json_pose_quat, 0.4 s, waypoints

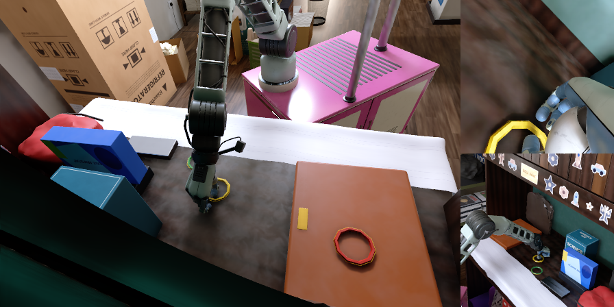R 803 476 -3, 0 0 -100, 71 70 1, 11, tips 14 22 90, 14 56 91, 5 36 62, -8 33 56, -18 33 50. Camera 818 821 526, -18 -65 -74, -90 41 -15
{"arm": {"position": [0.803, 0.476, -0.003], "rotation": [0.001, 0.388, 0.922, 0.003], "gripper": 0.011, "thumb": [0.014, 0.022, 0.090], "index": [0.014, 0.056, 0.091], "middle": [0.005, 0.036, 0.062], "ring": [-0.008, 0.033, 0.056], "little": [-0.018, 0.033, 0.050]}}

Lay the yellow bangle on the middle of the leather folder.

{"arm": {"position": [0.803, 0.476, -0.001], "rotation": [0.000, 0.384, 0.923, 0.001], "gripper": 0.004, "thumb": [0.014, 0.027, 0.090], "index": [0.014, 0.051, 0.091], "middle": [0.005, 0.037, 0.062], "little": [-0.017, 0.033, 0.050]}}
